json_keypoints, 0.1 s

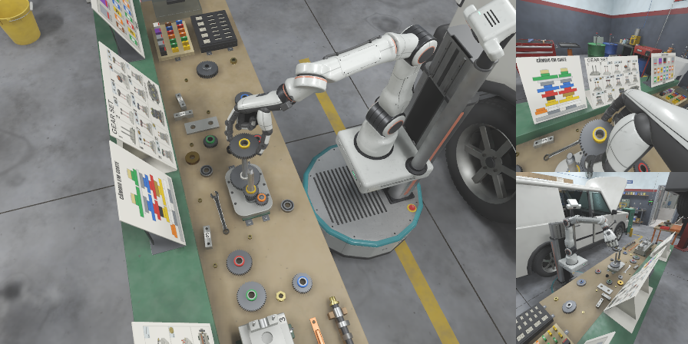R 658 111 1075, 33 33 -88, 72 -70 0, 56, tips 22 14 177, 21 118 178, 9 64 89, -14 61 79, -31 59 72. Base. Camera 825 801 2060, -15 -50 -85, -96 28 1
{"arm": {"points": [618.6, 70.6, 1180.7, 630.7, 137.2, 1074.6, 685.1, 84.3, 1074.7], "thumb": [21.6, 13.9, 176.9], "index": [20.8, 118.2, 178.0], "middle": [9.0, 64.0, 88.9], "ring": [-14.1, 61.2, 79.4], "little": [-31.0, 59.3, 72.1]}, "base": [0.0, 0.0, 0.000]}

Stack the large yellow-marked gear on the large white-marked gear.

{"arm": {"points": [618.0, 70.1, 1181.8, 635.7, 131.3, 1075.7, 679.0, 89.2, 1075.8], "thumb": [24.3, 46.1, 172.8], "index": [23.8, 87.2, 174.0], "middle": [9.0, 63.2, 89.5], "ring": [-14.3, 61.6, 79.1], "little": [-30.2, 58.4, 73.0]}, "base": [0.1, 0.0, 0.000]}
